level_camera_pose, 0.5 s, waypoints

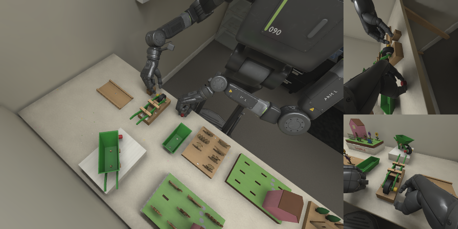R 10 621 479, 39 87 -31, -62 0 -79, 14, tips 15 26 124, 15 68 126, 7 43 74, -10 40 66, -21 39 59. L 141 661 373, -13 87 -48, 97 0 -26, 5, tips 15 -30 125, 16 -58 127, 6 -43 74, -10 -40 66, -22 -39 59. Base. Camera 1457, 12 87 48, 99 -13 0
R503655370539587469438500421014t500500500i500500500m500500500r500500500l500500500 L535665343487587452597500474005t500500500i500500500m500500500r500500500l500500500 B500500500

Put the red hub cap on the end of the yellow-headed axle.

R503655370539587469438500421015i500501500r500501499l500500499 L536663344485587454597504476000t501493498i501507497m500500495r500500496l501499496
